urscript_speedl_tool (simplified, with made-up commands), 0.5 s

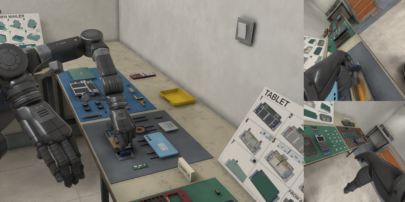R -183 394 537, 0 100 0, 82 1 -58, 96, tips 15 -12 123, 21 106 124, 4 106 125, -13 107 122, -28 104 102. L -101 615 943, 1 100 0, -40 0 92, 12, tips 17 -28 107, 17 -67 108, 6 -43 74, -10 -40 66, -21 -39 60. Base. Camera 647, 1 42 91, 100 -2 0

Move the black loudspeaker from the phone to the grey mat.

right: speedl(in_tool([0.000, 0.000, 0.000, 0.00, 0.00, 0.00]), a=5)
right: rq_move(0)
right: set_thumb([0.000, 0.000, 0.000])
right: set_index([0.000, 0.000, 0.000])
right: set_middle([0.000, 0.000, 0.000])
right: set_ring([0.000, 0.000, 0.000])
right: set_little([0.000, 0.000, 0.000])
left: speedl(in_tool([0.003, 0.001, 0.024, 0.00, 0.00, 0.00]), a=5)
left: rq_move(220)
left: set_thumb([0.002, 0.002, -0.001])
left: set_index([0.000, 0.000, 0.000])
left: set_middle([0.000, 0.000, 0.000])
left: set_ring([0.000, 0.000, 0.000])
left: set_little([0.000, 0.000, 0.000])
set_base([0.000, 0.000, 0.000])
